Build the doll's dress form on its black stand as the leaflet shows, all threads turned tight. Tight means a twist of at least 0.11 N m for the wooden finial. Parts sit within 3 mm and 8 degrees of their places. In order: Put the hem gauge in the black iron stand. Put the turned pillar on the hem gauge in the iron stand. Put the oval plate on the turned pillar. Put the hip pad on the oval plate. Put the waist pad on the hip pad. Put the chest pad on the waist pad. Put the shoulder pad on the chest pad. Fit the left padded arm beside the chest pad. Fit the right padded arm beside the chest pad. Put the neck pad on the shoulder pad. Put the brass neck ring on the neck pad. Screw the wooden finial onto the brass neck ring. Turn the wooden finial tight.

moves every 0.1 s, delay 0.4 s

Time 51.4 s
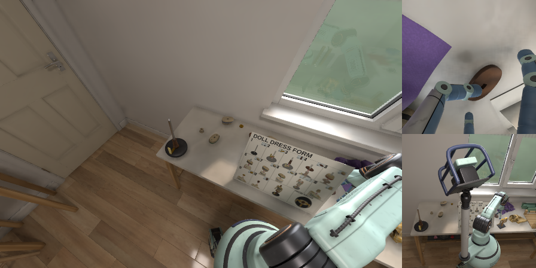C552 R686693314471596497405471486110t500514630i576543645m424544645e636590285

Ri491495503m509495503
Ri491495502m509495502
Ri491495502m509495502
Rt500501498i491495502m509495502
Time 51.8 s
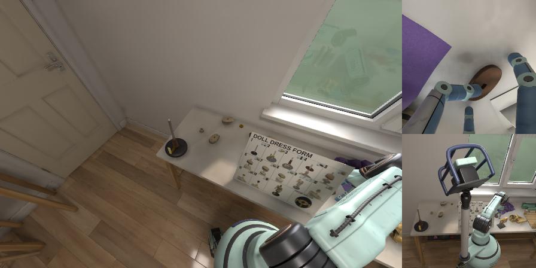C552 R686693314471596497405471486094t500514630i565537650m434538650e636590285

Rt500499499i491495501m509495501
Rt500498500i491495501m509494501
Ri491494501m509494501
Rt500499500i491494501m509494501
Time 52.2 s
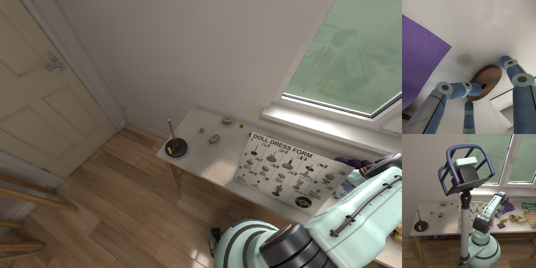C552 R686693314471596497405471486077t500513632i555532653m445532653e636590285

Rt500500499
Rt500501498
R501495500
R501485500t500501498
R500472504500502499500
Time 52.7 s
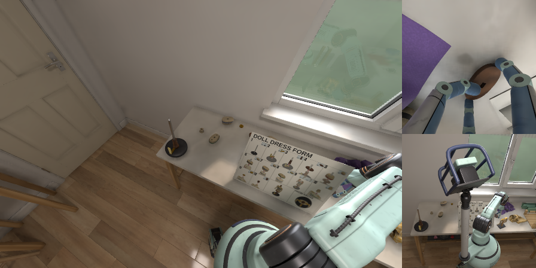C552 R686693314471596496406470486067t500511631i550528654m451528654e636590285

R498463510500504499500
R487465518499507499500
R472472525499510498500
R463477529499512498500
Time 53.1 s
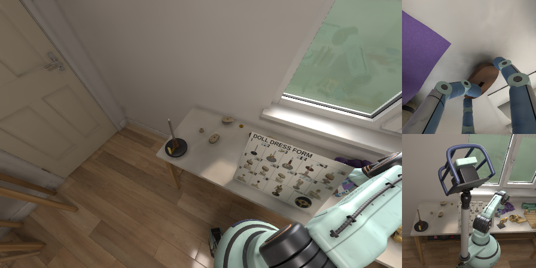C552 R686688314471596497405471486066t500513628i549525654m451525654e636587285

R460477530499512498500
R461478530498512498500
R461478530499513498500
R462478529499513499500
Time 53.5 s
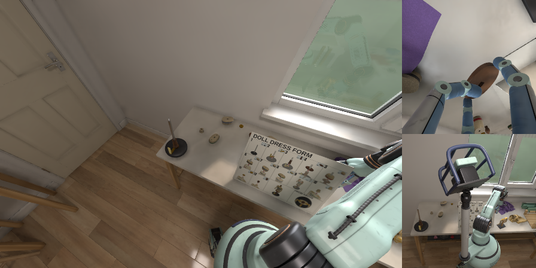C552 R678675323474596499404474498066t500513628i549525654m451525654e630572288

R462478529499512499500
R461478530499512498500
R461478530499513498500
R462478530499512498500
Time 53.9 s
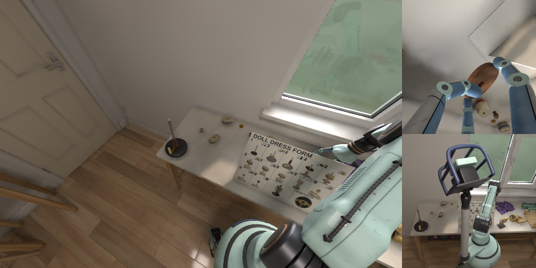C552 R661665335477597502404477517066t500513628i549525654m451525654e619556294

R461478530499512499500
R460480528499513499500
R459481526499513499500
R456483524500512499500
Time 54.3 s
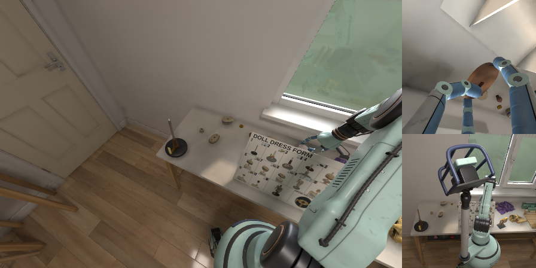C552 R644656348481598505409480535066t500513628i549525654m451525654e606545298

R452485521500513499500
R451488517500513499500
R450489515501513499500
R449490514501512499500
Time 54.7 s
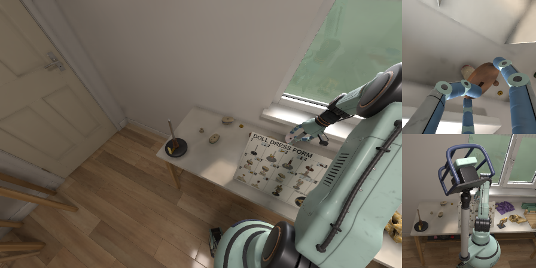C552 R626647361485599507417483553066t500513628i549525654m451525654e593537300

R449490514501512500500
R450491514501513500500
R449491514501513500500
R449490514501513499500
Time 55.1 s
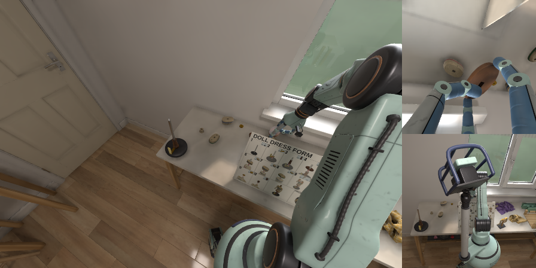C552 R605642368488599510428485568066t500513628i549525654m451525654e580530300

R450490513501512499500
R449490514501512500500
R448491514501513500500
R449491513501513500500
